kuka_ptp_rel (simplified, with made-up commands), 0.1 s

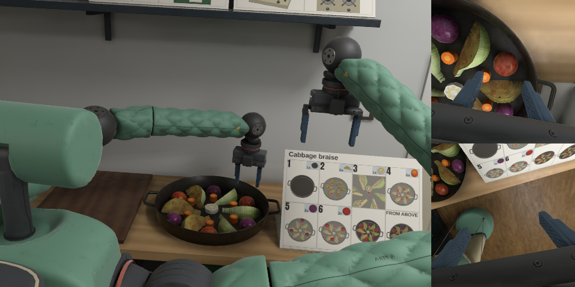R joints 163 77 -128 111 -64 116 -145, 528 -547 380, 0 0 -100, 0 -100 0, 110. L joints 105 -13 -103 57 -70 85 56, 814 -364 100, 0 0 -100, -18 -98 0, 62. Torso joints 535. Camera -409 -329 705, 93 6 -36, 9 -99 5

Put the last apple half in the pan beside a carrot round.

L: PTP_REL {A1 1.19, A2 2.29, A3 0.56, A4 3.37, A5 0.36, A6 0.28, A7 1.07}
